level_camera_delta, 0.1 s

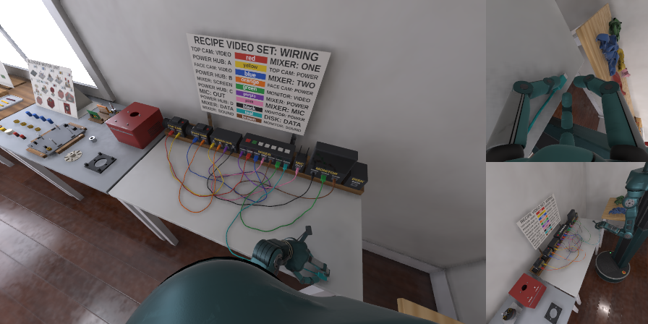R 253 699 110, 77 53 -35, -11 -43 -90, 26, tips 0 -21 153, 19 11 152, -18 10 152. Base. Head -18 50. Camera 734, 0 76 65, 100 0 0

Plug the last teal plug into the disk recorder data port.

R511510495500500500501t500501500i500500500m501500500 B500500500
